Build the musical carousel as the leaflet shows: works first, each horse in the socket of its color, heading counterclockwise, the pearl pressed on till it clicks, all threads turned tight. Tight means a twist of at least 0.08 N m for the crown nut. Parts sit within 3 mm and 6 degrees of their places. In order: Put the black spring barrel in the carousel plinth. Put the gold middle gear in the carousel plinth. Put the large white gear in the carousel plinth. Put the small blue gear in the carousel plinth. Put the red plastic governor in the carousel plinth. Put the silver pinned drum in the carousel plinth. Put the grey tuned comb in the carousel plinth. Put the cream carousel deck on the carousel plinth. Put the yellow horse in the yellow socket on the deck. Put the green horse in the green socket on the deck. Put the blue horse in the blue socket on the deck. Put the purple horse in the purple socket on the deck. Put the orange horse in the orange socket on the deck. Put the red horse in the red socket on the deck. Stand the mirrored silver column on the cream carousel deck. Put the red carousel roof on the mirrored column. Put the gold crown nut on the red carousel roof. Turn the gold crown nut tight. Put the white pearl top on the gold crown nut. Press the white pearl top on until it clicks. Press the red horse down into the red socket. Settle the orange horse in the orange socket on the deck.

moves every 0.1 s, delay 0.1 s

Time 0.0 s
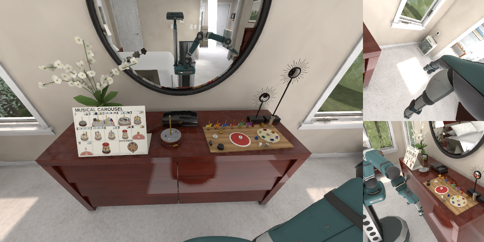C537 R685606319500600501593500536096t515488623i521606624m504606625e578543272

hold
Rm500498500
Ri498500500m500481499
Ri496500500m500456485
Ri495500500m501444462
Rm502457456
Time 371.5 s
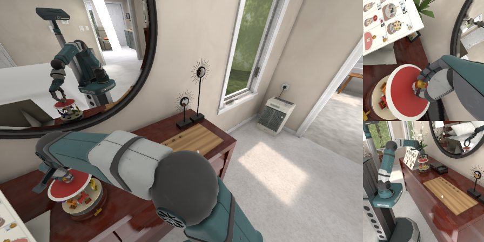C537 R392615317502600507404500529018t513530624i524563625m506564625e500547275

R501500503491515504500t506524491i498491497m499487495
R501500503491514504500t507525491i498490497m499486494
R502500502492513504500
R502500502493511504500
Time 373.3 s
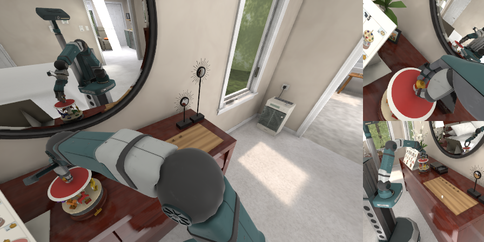C537 R392615318489598486420500560017t511531624i524563625m507563625e502546275

R499500499509486494500t498499500i501502500m500503501
R499500499509485495500t498497500i500503500m501505501
R499500499509485496500m500504500
R499500498510485496500m500502500
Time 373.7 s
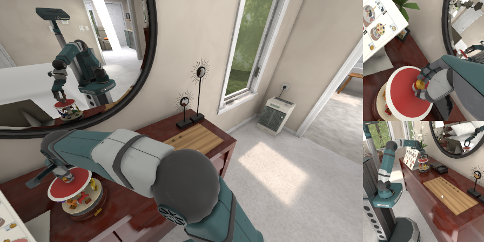C537 R392615318497600495411500547021t511529624i525565625m507565625e500547275

R500500498510485496500i500499500
R500500498510486497500t502499500i500500501
R500499498508489498500t503499500i500501500
Rt504499500
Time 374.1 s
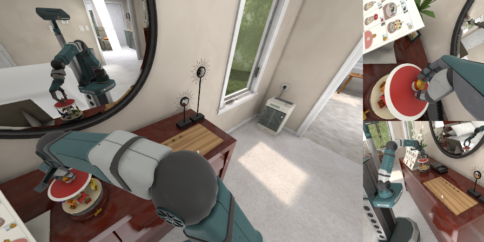C537 R392615318503599510403500525025t510527624i524566625m507567626e500547275

hold
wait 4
R500500499
hold
hold
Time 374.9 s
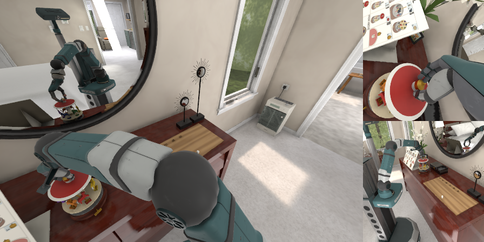C537 R392615318503599515402500518027t514526624i524567625m507567626e500547275

hold
Rt501504501i500496501m500494500
hold
Rt501504500i500495500m500494499
Rt500500499i500493499m500499499
Rt501507498i499495498m499496498
Rt501517495i498492497m499491496
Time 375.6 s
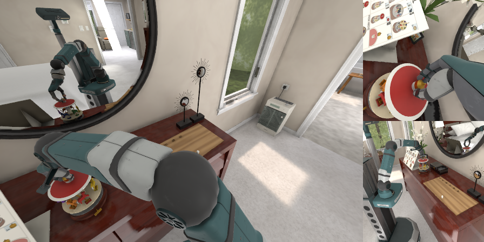C537 R392615317503599515402500518021t515527624i525563626m507564626e500547275

Rt503526491i497489496m499487495
Rt502520494i498491497m500490496
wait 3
R501500500500501500500
R501499501496505501500
R501499501493510502500
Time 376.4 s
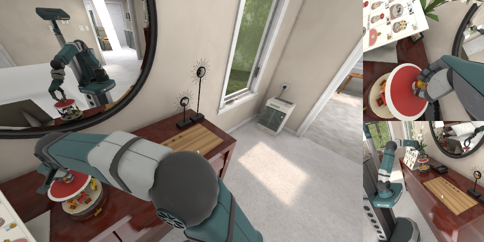C537 R392615317503599515402500519018t515530624i524563625m507563625e500547275

R501499502491513503500t502518494
R501499502491514503500t503521494i498490497m499489496
R501500502491513503500t504523492i498488496m499487495
R501500503492513504500t506526491i498488496m499486494
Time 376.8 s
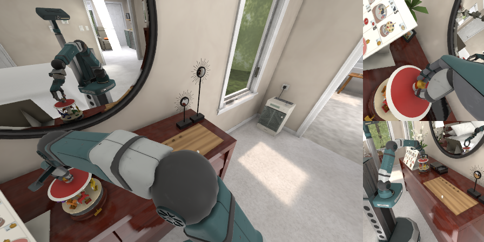C537 R392615317500600501408500538018t512530624i524562625m507563625e500547275

R502500503492513504500
R502500502492512504500t508526491
R502500502494510504500t509525491
R502500502495508503500
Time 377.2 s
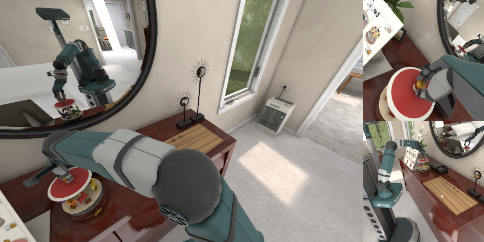C537 R392615318494599491415500553017t510531624i524561625m507563625e501546275

hold
R501500501499502501500t511525491i497488496
hold
hold
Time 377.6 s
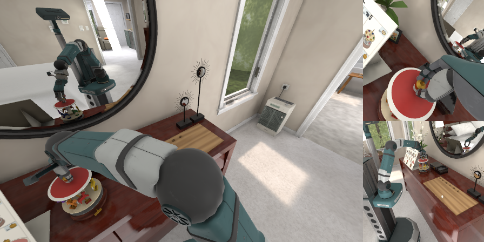C537 R392615318490599487419500559016t510531624i525561625m507563625e502546275

Rt513525491m498485494
hold
hold
R501500502
Rt514525490i497487495m500486494
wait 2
R500500501504494497500t507513497i498493498m500493498
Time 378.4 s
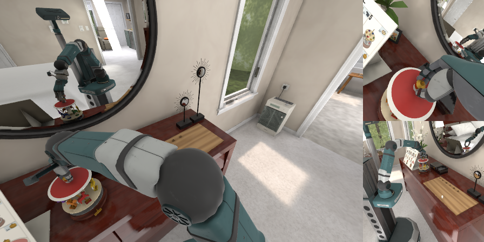C537 R392615318490599487419500559016t511531624i525562625m505562625e502546275

R500499500507488495500t499500500i499500500m499500500
R500499500507489495500t499498500i500502500m500502500
R500500500506490497500t499496500i500504500m500504500
R500500500505493498500t501492500i500509500m501508500
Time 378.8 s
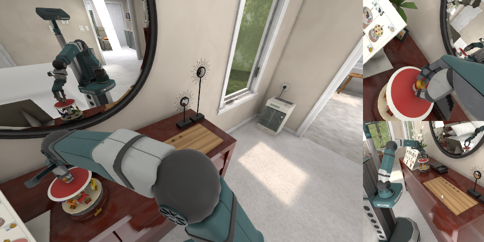C537 R392615318497600494412500548020t511529624i525563626m505564626e501546275

R500500500503495498500t503493500i499509499m501508499
R500500500502497499500t503496501i499505500m501505500
Rt503499500m501501500
hold
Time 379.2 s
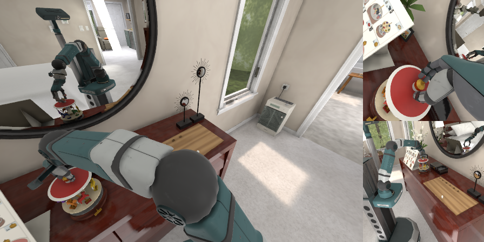C537 R392615318500600500408500540035t513522624i524572625m506572625e500547275

Ri500499500
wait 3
R500499499
hold
hold
R500500500
hold
R500500500502497499500t501501500i500498500m500499500
R500500499506491498500t501509499i499495499m500495499
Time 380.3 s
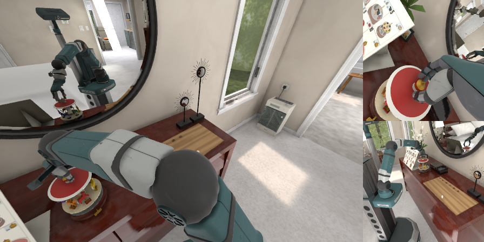C537 R392615318500600500408500540034t515522624i524571626m506571625e500547275

R500500498509487497500t501502500i500498500m500498500
R500500498510485497500t501510498i499495499m500495498
R500500498508488498500t500501500i500499500m500499500
Rt499498501i500501500m500501500
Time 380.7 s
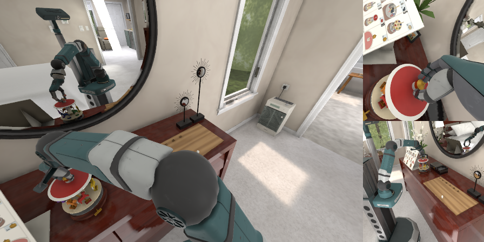C537 R392615318503599512403500523026t516527624i524568625m506568625e500547275

R500500499501499500500t499496501m500502501
hold
hold
R500499500t500505500i500496500m500496500
hold
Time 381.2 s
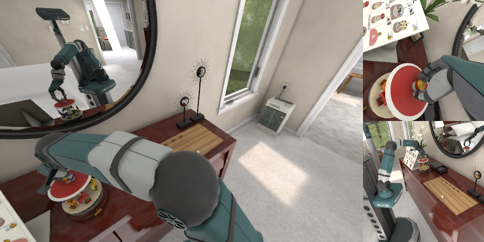C537 R392615317503599516402500518028t515525624i524569625m506568625e500546274

R500500500i500496500m500495500
Rt500499500i500496500m500495500
Rt500504499i500499500m500499500
Rt501514496i499495498m500495497
Rt502524492i499491497m499491496
Rt503526491i498489496m499489495
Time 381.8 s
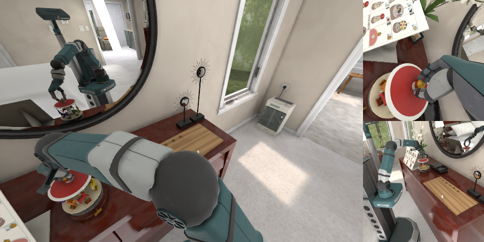C537 R392615317503599516402500518019t515530624i524564625m506564625e500547275

Ri498489496m499489495
Ri498489496m500489495
hold
Ri499489497
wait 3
R500500501498503500500
R500500501495508501500
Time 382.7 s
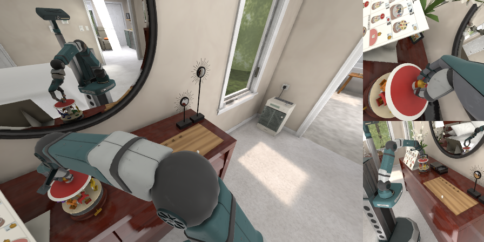C537 R392615317503599515402500519018t515531624i524563625m506563625e500547275

R500500502492511502500
R500500502491514503500
R501500502491514504500
R501500503491513504500
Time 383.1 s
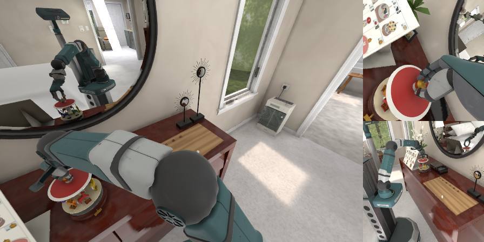C537 R392615317501600502407500536018t513531624i524562625m507564624e500547275

R501500503492513503500
R501500503492512504500t508524491
R501500502493511504500
R501500502494509504500
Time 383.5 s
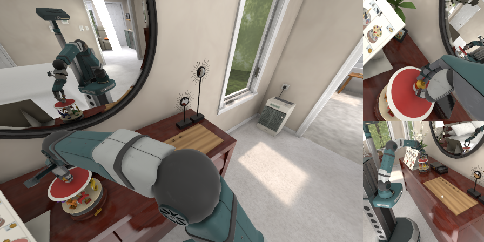C537 R392615318494599491415500553017t511531624i525562625m507564624e501546275

R501500502496506503500t510524491m499488495
hold
Rt512524491i497490496
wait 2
R499499501504494498500t507512497i499494498m500494498
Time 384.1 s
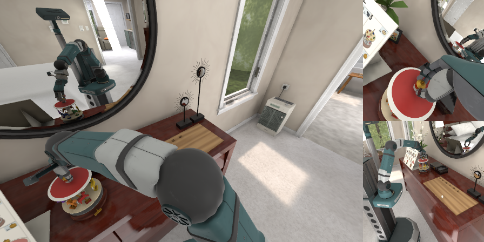C537 R392615318490599487419500559017t510532623i525562625m506564624e502546275

R499499500507489495500t499500500i501500500m500499500
R499500500507488495500t499498500i500502500m500502500
R499500499507490497500t499497500i500504500m500504500
R500500499505492498500t501493500i500507500m500508500
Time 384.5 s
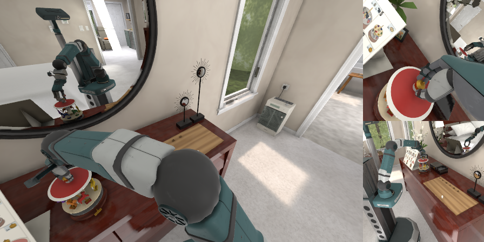C537 R392615318496600493413500550019t511530624i525563625m506564625e501547275

R500500499503495498500t504493500i499507500m500508500
R500500500502497499500m500503500
Rt503498500
Rm500499501
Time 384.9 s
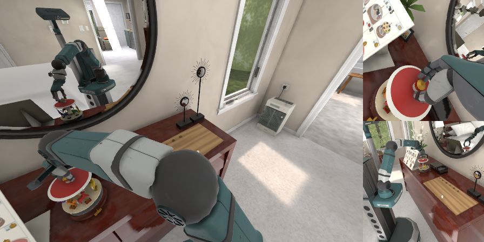C537 R392615318500600500408500540034t513522624i524571625m506572625e500547275

hold
R500499500t501501500
R500493500
R500486500
R500480500
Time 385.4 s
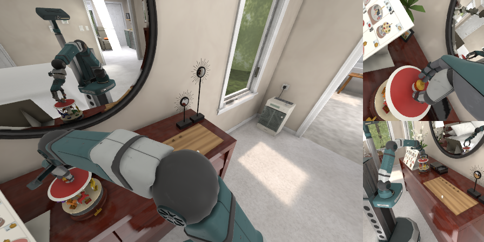C537 R392613318500600500408500540034t515522624i524572625m506571626e501547275

R501477500
R506474502500501500500
R512475505500502500500
R519496510500503500500
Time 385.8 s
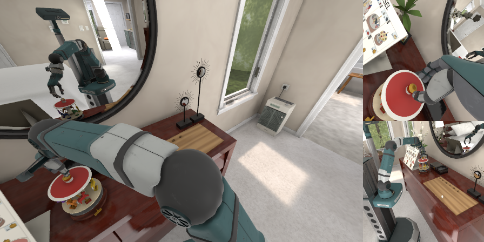C537 R393604318500600500408500540034t515523624i524572625m506571626e502545275

R523519512500504500500
R520523510
R514514507500502500500
R507507504
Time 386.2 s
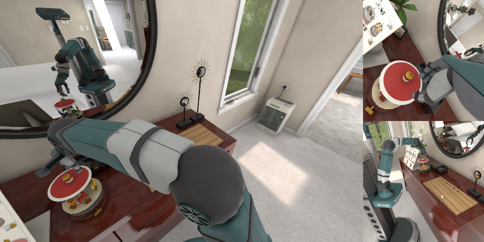C537 R401607322499600500410499544034t515523624i524572625m506571626e508542274

hold
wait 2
Rt500499501i500501501m500499499
Rt500492502i498510503m499491494
Rt500480502i496522502m499476477
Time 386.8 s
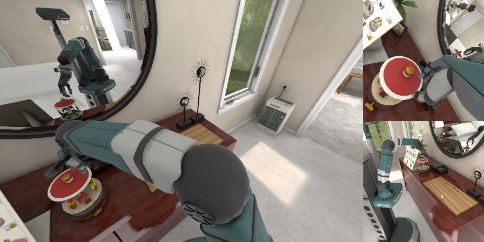C537 R403609323499600500411499545034t515522624i524572625m506571625e509542274

Rt501473500i495525500m499475462
Rt501473497i495524496m501484462
Ri495514496m501494475
hold
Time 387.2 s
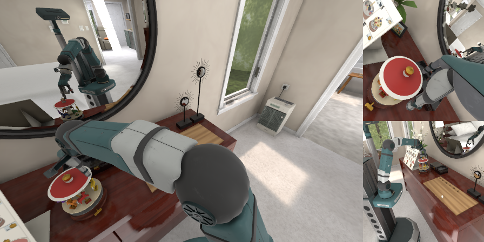C537 R403609323499600500411499545056t515500626i520596627m505546595e509542274

Rm500499494
Rm500500495
hold
hold
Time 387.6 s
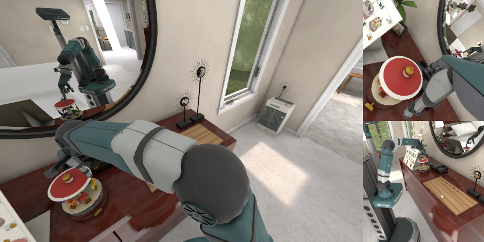C537 R403609323499600500411499545070t516488623i516603625m506543576e509542274

R508503504500501500500t500517502i500487501
R518506509500503500500
R531510516500506500500i499488500
R542514521500508500500t499510499i499491499
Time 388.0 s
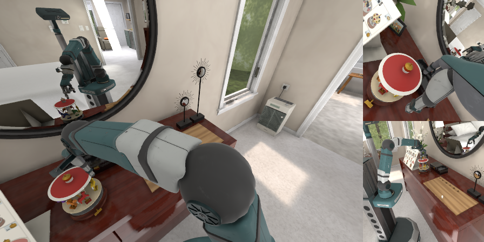C537 R407610325499600500412499547053t516500625i516593626m506543574e511541274

R549517525500509499500t500509500i500489500
R553518528500510499500t499511499i500488500
R554518529500511499500t500512500i500488500
R555518529500512499500t500510500i500488500
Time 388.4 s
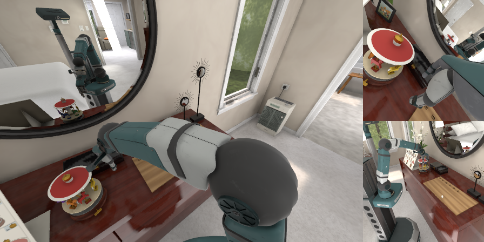C537 R424616333499600500418500557038t515510625i515582625m506543574e521538272

R555518530500512500500t500509500i500495500
R555518530500512500500t500503500i500495500
R556518530500513499500t500503500
R557518530500513499500t500501500
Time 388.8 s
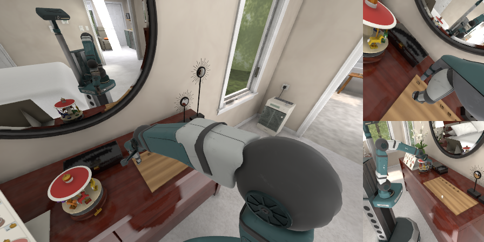C537 R447624345499600500429499571020t515522625i515571626m506543574e529536271

R557519530500513499500t501509498i501490498m500500498
R557518531500514499500t500503499i500496499m500501500
R557518531500514500500t501508498i501492498m500500498
R557518530501514500500t499497501i499505501m500500501
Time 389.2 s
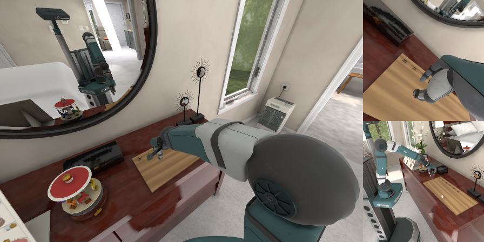C537 R473633358499600499447500585011t515528623i516564624m506543573e533535272

R557518530501514499500m500500501
R558519530500514499500
R558519530500514499500t500498500
R558518530500514499500
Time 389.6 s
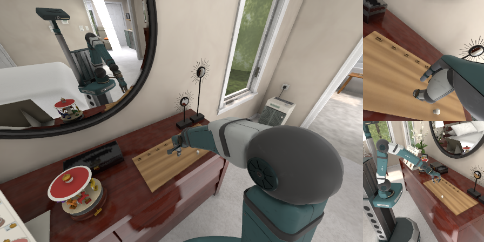C537 R496641370499600500466500594015t515526624i515568625m506544574e535536278

R555517528501513500500
R549515525501511500500
R537511518500508499500
R525507512500505499500
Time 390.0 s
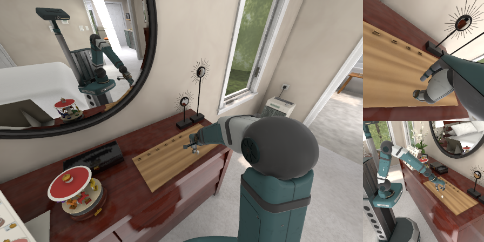C537 R518649381499600500485500599016t515525624i515568625m506544574e537539287

R514503507
R507501503501501500500
hold
R501500500
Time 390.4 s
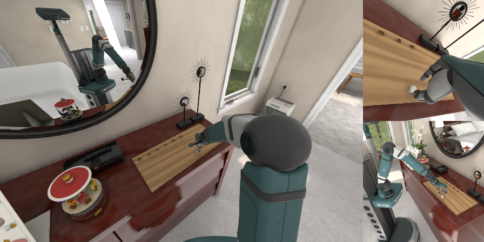C537 R525651385500600500490500599016t515525624i515568625m506544574e539540290

R500501500
R500507500
R500513500
R500516500
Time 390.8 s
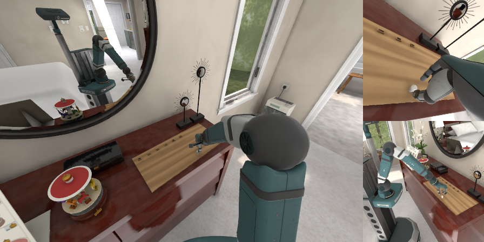C537 R525653385500600500490500600016t515525624i515568625m506544574e539541291

R500517500
R500516501
R500512501
R501507500
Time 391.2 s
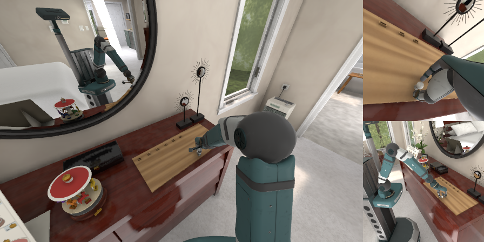C537 R525660385500600500490500600016t515525624i515568625m506544574e538543296

hold
hold
Rt500504500i500495500
hold
Rt500504500i500495500
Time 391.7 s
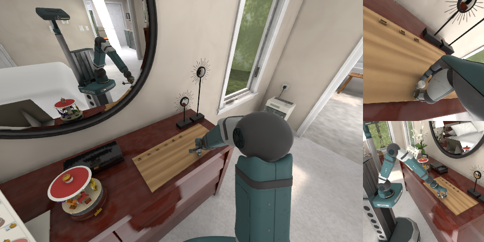C537 R525661385500600500490500600016t515525624i515568626m506544574e538543297

Rt500503501i500494500
Rt500503500i500494500
Rt500504500i501494500
Rt500505500i501493500
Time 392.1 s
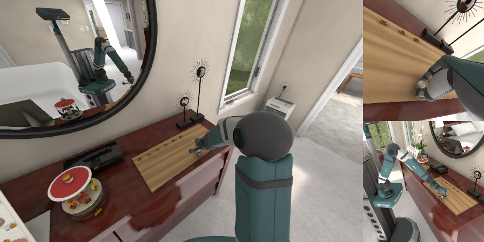C537 R525661385500600500490499600007t515530624i515561626m506544574e538543297

Ri501494500
Rt500502500i501494500
Rt500503499i501494498
Rt501508497i502491496m500500497
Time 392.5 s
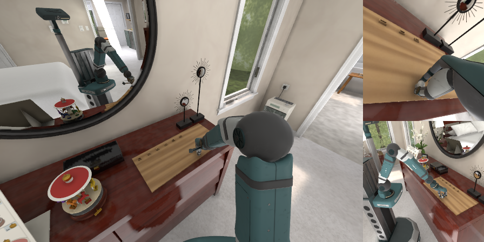C537 R525661385500600501490499600003t515532625i516557627m506544574e538543297

Rt501509497i501492496
Rt501511497i501491497m500500497
Rm500500497
R500500500t501507498i501493498m500500497
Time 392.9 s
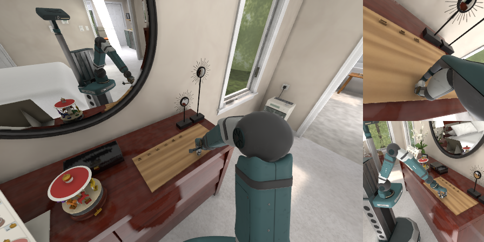C537 R525661385500600500490500600002t515533624i516556626m506544571e538543297

Rm500500497
Rt500505499i501494498m500500497
hold
Rm500500499
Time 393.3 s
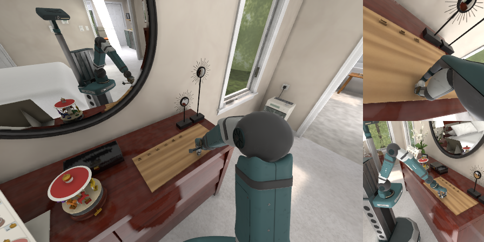C537 R525661385500600500490500600002t515533624i516556626m506544567e538543297

R498495499t501507499i501495499m500500501
R496487498500499500500
R485480492500496500500
R468477484500492500500
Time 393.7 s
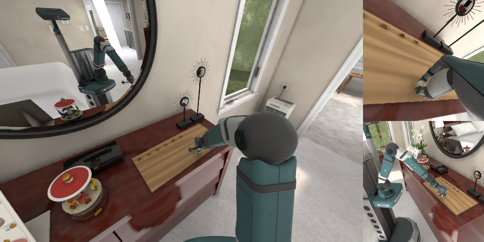C537 R523657384500600500489499599002t515534625i516557627m506544568e538542295

R455476477499489500500
R448477474499487500500
R444477473500486500500i501492497
R442477472500486501500i501491497m500500499
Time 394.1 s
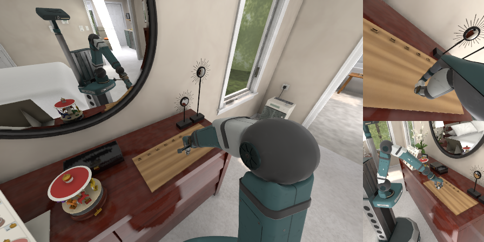C537 R507648376500600500474500597002t515534625i516557627m506544568e535538284

R442478471499486501500t500508498i501491497
R442478471499486500500t501509497i502491497m500500498
R441477471499485500500t501510497i502490497m500500497
R441477470500486501500
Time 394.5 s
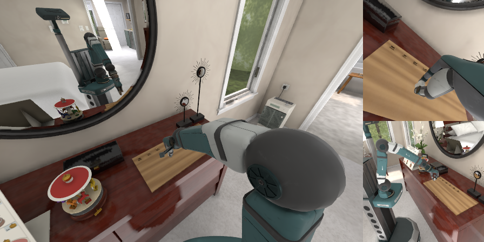C537 R481637363500600500452500588002t515534625i516556626m506544566e533536275

R441477470500486501500m500501497
R441477470499486501500t501509497
R441477470499487501500
R442477469499487501500
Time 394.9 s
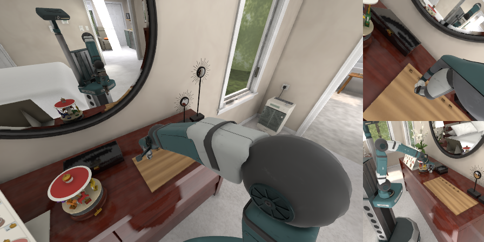C537 R456627351500600500434500575002t515534624i517556626m506545563e531535271

R442478469500487500500
R441477470500487501500
R441477470500488501500
R442477469499489501500
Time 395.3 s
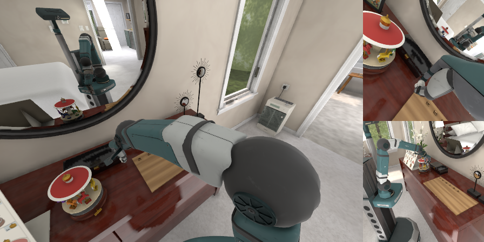C537 R435618341500600500422500563002t515534624i517556626m506545563e524537272

R443478469499490501500
R443478469500490501500
R445479470500490500500
R447483472500491500500
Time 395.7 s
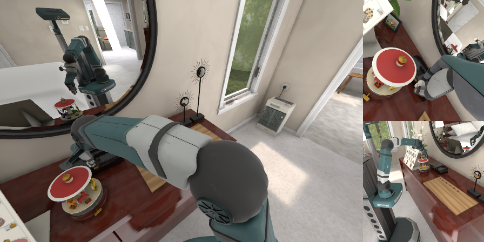C537 R408607327500600500412500548002t515534624i517556626m506545563e514540274

R457492477500494501500
R473502484500496501500
R487506491
R495504496t502508498i501491497
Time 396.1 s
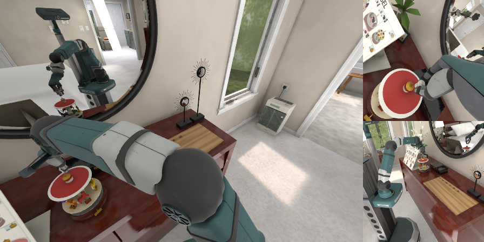C537 R393605319500600500408500540002t515534624i517556626m506545563e502546275

Rt501505499i500494498m500500501
Rm500499503
hold
R499500499m500499503
